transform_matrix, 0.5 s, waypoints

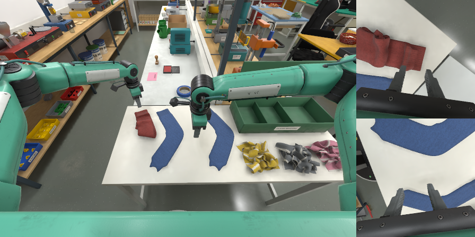R 479 -75 166, 1 0 -100, 100 1 1, 49. L 723 231 96, 0 0 -100, 90 44 0, 40. Base. Head 0 49. Camera 135 0 631, 66 0 -75, 0 -100 0
right matrix: -0.007 1.000 0.011 0.479 1.000 0.007 -0.001 -0.075 -0.001 0.011 -1.000 0.166; gripper: 0.049
left matrix: -0.437 0.900 0.004 0.723 0.900 0.437 -0.002 0.231 -0.003 0.002 -1.000 0.096; gripper: 0.040
base: 0.000 0.000 0.000
head: -0.001 0.849

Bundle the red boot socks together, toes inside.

right matrix: -0.008 1.000 0.011 0.479 1.000 0.008 -0.001 -0.074 -0.001 0.011 -1.000 0.166
left matrix: -0.421 0.905 -0.057 0.732 0.907 0.420 -0.028 0.235 -0.001 -0.063 -0.998 0.018
